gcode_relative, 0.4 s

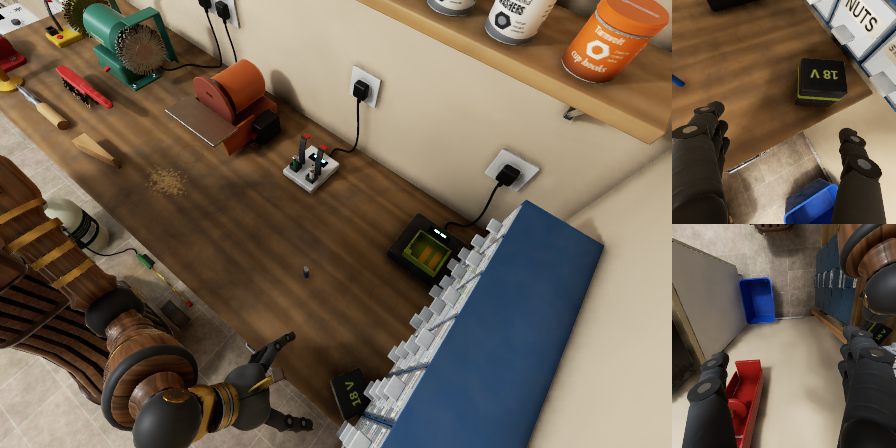R 665 31 360, 0 0 -100, 0 100 0, 126, tips 0 -75 145, 23 74 147, 0 74 147, -23 74 147. L 686 336 95, 33 55 -77, 86 -51 0, 126, tips 0 75 145, 23 -74 146, 0 -73 147, -23 -74 146. Camera 731 339 751, -25 41 -88, 78 62 7

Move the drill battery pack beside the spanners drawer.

T1 G91 G1 X-0.5 Y-0.8 Z0.0 A0.0 B0.0 C-0.1 S126.1
T2 G91 G1 X26.5 Y-3.1 Z-12.7 A4.3 B-5.2 C-2.8 S104.2
T2 M100 (thumb) 0.0 -13.9 0.2
T2 M100 (index) 0.0 16.6 0.6
T2 M100 (middle) 0.0 16.1 0.6
T2 M100 (ring) 0.0 16.4 0.6
